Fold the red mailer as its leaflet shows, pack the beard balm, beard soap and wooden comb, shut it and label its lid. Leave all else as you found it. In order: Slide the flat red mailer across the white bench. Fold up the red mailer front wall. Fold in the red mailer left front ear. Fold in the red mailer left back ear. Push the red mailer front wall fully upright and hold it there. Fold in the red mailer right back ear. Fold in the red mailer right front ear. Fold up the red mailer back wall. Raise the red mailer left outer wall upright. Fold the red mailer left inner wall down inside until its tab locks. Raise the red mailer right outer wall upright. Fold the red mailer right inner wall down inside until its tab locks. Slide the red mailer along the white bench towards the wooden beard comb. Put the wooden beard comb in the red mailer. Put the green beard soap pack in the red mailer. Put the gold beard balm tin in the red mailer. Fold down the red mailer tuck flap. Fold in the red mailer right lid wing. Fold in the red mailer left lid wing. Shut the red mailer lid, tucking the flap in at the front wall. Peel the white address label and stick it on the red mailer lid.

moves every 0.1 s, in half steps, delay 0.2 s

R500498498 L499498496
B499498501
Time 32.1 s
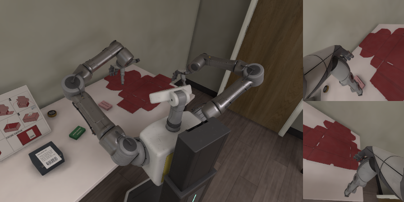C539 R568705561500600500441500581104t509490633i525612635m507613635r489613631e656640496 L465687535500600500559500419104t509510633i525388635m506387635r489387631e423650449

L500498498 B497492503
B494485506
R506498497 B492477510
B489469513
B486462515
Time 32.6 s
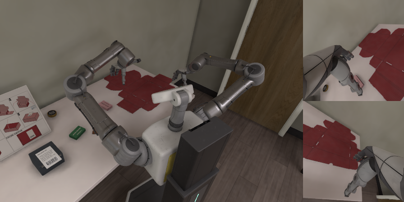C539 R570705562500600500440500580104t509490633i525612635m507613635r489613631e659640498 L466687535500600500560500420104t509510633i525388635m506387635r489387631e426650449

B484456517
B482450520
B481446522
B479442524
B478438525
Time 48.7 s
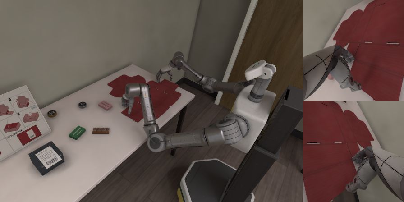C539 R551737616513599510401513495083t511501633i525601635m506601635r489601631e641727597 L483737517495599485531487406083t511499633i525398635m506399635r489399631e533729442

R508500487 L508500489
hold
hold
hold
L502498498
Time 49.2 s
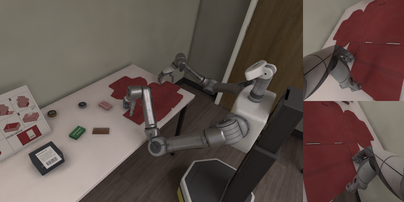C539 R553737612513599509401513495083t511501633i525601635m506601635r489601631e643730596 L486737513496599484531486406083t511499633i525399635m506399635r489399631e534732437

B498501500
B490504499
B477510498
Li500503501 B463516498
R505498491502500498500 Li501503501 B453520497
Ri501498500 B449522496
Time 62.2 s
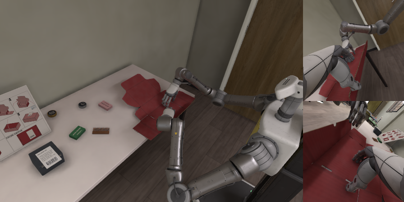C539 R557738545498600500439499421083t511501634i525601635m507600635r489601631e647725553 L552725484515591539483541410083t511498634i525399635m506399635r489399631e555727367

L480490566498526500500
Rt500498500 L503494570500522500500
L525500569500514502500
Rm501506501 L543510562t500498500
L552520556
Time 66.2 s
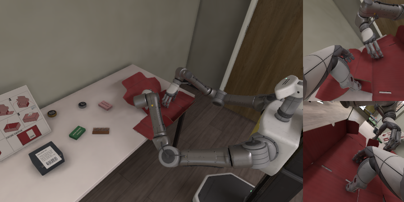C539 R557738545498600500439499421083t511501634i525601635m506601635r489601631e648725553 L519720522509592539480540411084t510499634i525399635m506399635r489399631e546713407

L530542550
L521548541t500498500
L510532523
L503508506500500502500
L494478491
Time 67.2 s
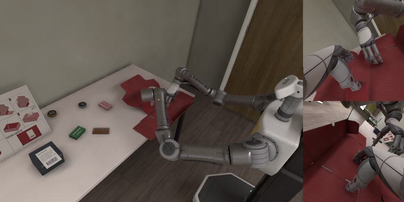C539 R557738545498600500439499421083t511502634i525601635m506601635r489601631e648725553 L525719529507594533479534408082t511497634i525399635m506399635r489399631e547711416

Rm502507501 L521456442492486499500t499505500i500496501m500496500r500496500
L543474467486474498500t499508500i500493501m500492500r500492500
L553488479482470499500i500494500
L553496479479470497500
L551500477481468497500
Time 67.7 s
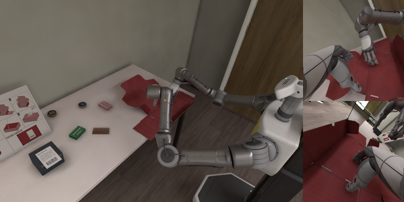C539 R557738545498600500439499421083t511502634i525601635m506601635r489601631e648725553 L529706514503596527492527404095t510505634i525393636m506393635r489393631e543706402

L549502476481468497500
L549506476481468495500
L548510474481468493500
L548518470482468491500
Rm502507502 L547528468484468490500
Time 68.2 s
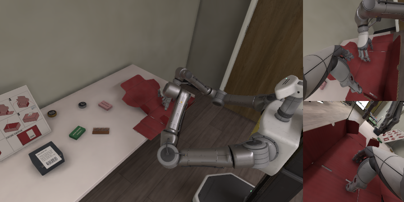C539 R557738545498600500439499421083t511502634i525601635m506601635r489601631e647725553 L543707506500599511522510403099t509506634i525392635m506391635r489391631e542703400

L546540470484470490500
L541554475482470489500
L526576486482474489500
Rt499497500 L513592496482482491500
L506586501487490492500
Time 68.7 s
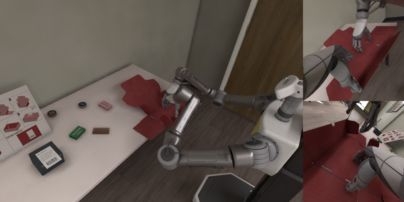C539 R557738545498600500439498421083t511502634i525601635m506601636r489601631e648725553 L555718498508600497550493414099t509506634i525392635m506391635r489391631e543706401

Rm502507501 L501564504491494493500
L486530512491496493500
L471506521489496492500
L464500526486498488500t501489503
Rt500502500i500498500m500501500 L467502524484498486500t502486504
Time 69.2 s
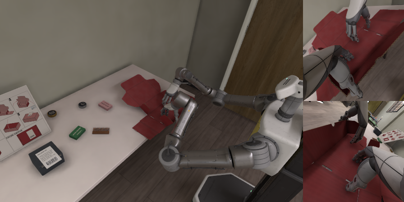C539 R557738545498600500439499421085t510500634i525601635m507602635r489601631e647725553 L555733499516598486557479420104t508516631i525392635m506391635r489391631e545713404

Rt500509501i499494501m500497500 L480514513489498492500t502485504
Rt500515501i499492501m500495500 L495518505t502489503
Rt500514501 L502522498500502498500t501492502e501506494
Rt500513501i500494501 L503528495497502496500
Rt500513501 L503528495t500497501m500498502
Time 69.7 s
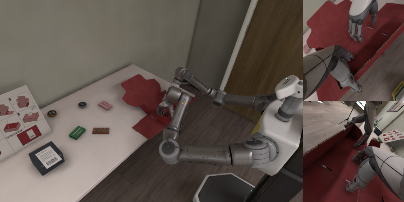C539 R557738545499600500439499421084t510501634i525600636m506603635r489601631e647725553 L550734502523595477556468424094t510503634i525392635m506393634r489391631e545709411

Rt500513501 L504528497m501497502
Rt500513500i500493500 Lt500498500
Rt500514500i500492500 Lm501496502
R502520502t500515500m500495500 Lt500497500i500499500
R499504508494504501500t500513501i500494501 Lt500499500m501494502
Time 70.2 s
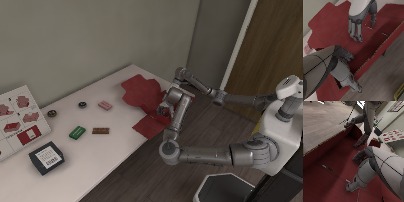C539 R558738545499600500439499421083t510501634i524600635m506601635r489601631e647725553 L550734502521595479557470423095t510504634i525392635m506394634r489391631e545709410

R495484517489510506500t500509501i500497501m500497501 Li500498500m501493503
R491464530484516513500t500497500i500505500m500502501r500499500 L503526495t500500501
R494452548481520517500t499491499i500507499m500503500r499500500 Lt500500501i500496499m502491502
R498462549484516515500r500501500 Lt500499500m501490502
R501484528493508507500m500501500r500501500 Li500500499m501490502
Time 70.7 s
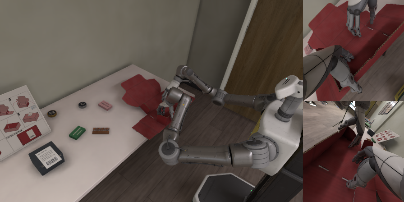C539 R556733550492599492433489427075t511507635i525597636m506599636r489601631e648725554 L550734502521596479557471423098t509508634i525392636m506395635r489391631e545709410

Lt501496501i500501500m501489502
hold
L500500500500500500500m502487501
Lm502486500
L500504500t500498500m501489499
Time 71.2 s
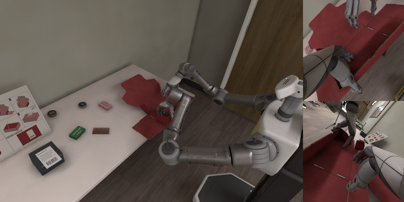C539 R556730555487598487430481431083t511502634i525601635m507600635r489602631e650724556 L550734502520596479557472423097t509506634i525391635m506395636r489391631e545709410

hold
Lm500494499
Lt500500499m500496499
R500500500 Lt500501500
R501492516495504505500 L504514497495502493500m500498499
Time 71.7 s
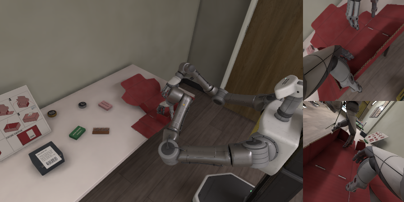C539 R556730555487598487430482431083t511502634i525601635m507600635r489602631e651724556 L549734503519596480558473423099t510504634i525391635m507387636r489391631e545708410

R502480540490512512500 L505526495492502489500t500501500m499498499
R497476559486518516500 L507530495490500489500m499500500
R489478569485520519500 Lm500501502
R477482573485522519500 L503528495492502491500m501503503
R469482572487524520500 L503526493m501504504
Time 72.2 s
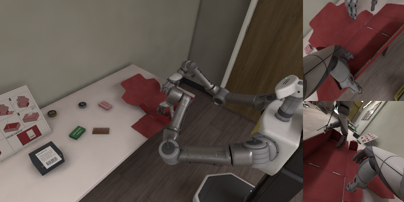C539 R555725564476595481426470440083t511502634i525601635m507600635r489602631e653724558 L550734503521595479557471423102t509507633i525391635m506385632r489391631e545709410

R468486566487522522500 Lm501504504
R471490557486518525500 Lm501505504
R478520538488510526500 Lm501506504
R484562513490504524500 Lt500499501m501507505
R489564484491502518500
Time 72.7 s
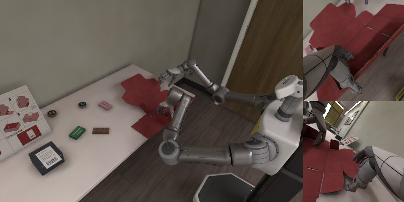C539 R547721582454585474425447460083t511502634i524601635m507600635r489602631e652722559 L549734503520596480557472423102t509507633i525391635m506387633r489391631e545709410

R492532461494502513500 Lt500498501m501508505
R498490452499500504500 L507528491m502508504
R507464454503500495500 Lt500497501i500502501m501504502r500502500
R506456448508500485500 Lt500492502i500505501m501504501r500505500
R501458441512500476500t501504501 Lt500486503i500508502m500505501
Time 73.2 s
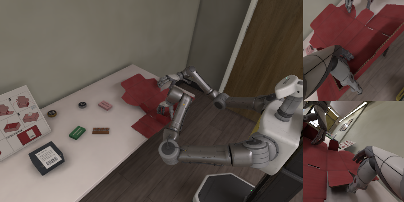C539 R545729576444578471431437464086t510498633i524601635m507600635r489602631e654732553 L549734503520596480557472423102t509508634i525391635m506388635r489391631e545709410

R491466435512500476500 Lt500483503i500509502m500507502
R487476431511500480500 Lt499489501i500505500
R479486431509500482500 Lt499493501i500502500m501507503
R469496432507500483500 Lt499497500r500501500
R463510437506500487500 Lt499500499i500498499r500502500
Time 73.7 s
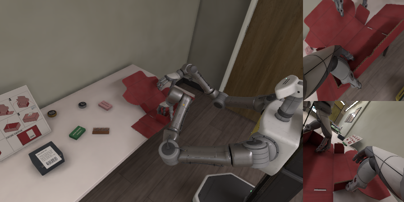C539 R544720559460589480421455458083t510501634i524601635m507600635r489602631e652730553 L550734503520596480557472423085t511495636i525402637m506387633r489396631e545709410

R460524444506500489500e462496468 Lt499502499i500497499m501506502
R462538454505500493500t500502500 Lt499505499i500496499
R464548463 Lt499504499r500502500
R476538480 Lt499503499
hold
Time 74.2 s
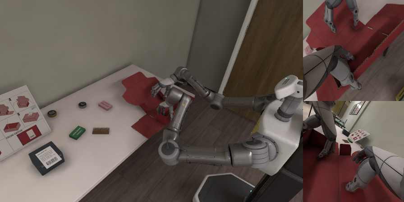C539 R535727545470594484417466456082t511502634i524601635m507600635r489602631e643729546 L549735503520596480557472423091t510500635i525398636m506387632r489397631e545709410

R505486503 Lt499502499
R514462512498498500500
R528442524496498501500t500500499
R542430536496500503500t500499499 Lr500501500
R555428542496500503500t500499500
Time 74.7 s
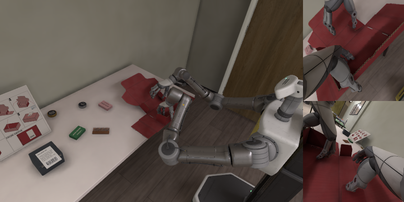C539 R534725545470594483417466456082t511503634i524601635m507600635r489602631e642728545 L549735503520596480557472423094t510503634i525397636m506387632r489399631e545709410

R568436542496498503500
R580458521494498501500
R590482495494498501500
R595498472494498501500e555552501
R595502458496498501500e554556493
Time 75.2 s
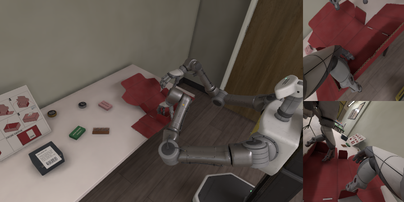C539 R550710553468593480418462457083t511502634i524601635m507600635r489602631e650726554 L549735503520596480557472423095t510503634i525397636m506387632r489400631e545709410

R591502451496498501500e552552494
R591502451496498499500t500499500e551546492
R591508449494498499500
R589518449494496501500
R565544465
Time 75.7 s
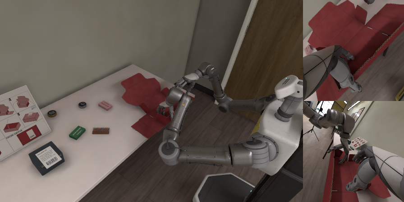C539 R578709541465591477419459458083t511501634i524601635m507600635r489602631e665740553 L549735503520596480557472423095t510503634i525397636m506387632r489400631e545709410

R532574485494496499500e551556463
R495566507494492499500e520532474
R464532526498484498500e482492503
R445506533500478500500
R438500528500476500500
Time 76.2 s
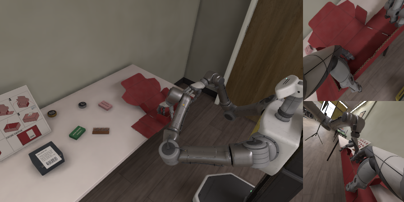C539 R587722537466590471422456456083t510501634i524601635m507600635r489602631e678753547 L549735503520596480557472423095t510503634i525397636m506387632r489400631e545709410

R437502510502476500500t500501500 Lt499502500i500495499m500504503r500491500
R436504490502476500500 Lm500506504r500492500
R440508467500484500500 Lt500503500i500493499r500493500
R448512452500492502500 Li501494499m501507505
R460514440 Li501495500m501507506
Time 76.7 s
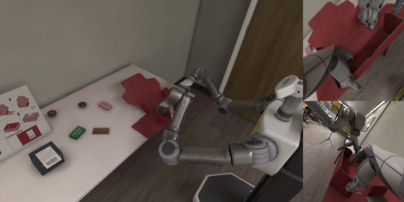C539 R570723539474590465434457439084t510501634i524601635m507600635r489602631e664742551 L549735503520596480557472423098t509505634i524394636m506387632r489392631e545709410

R471516434e479520461 Lm501508506
R489518431500506500500t500502500e493534457 Li500502500m501508505
R507514432500514500500 Lm501509504
R513508453500512502500 Lm501510504
R507502481 Lt500499500
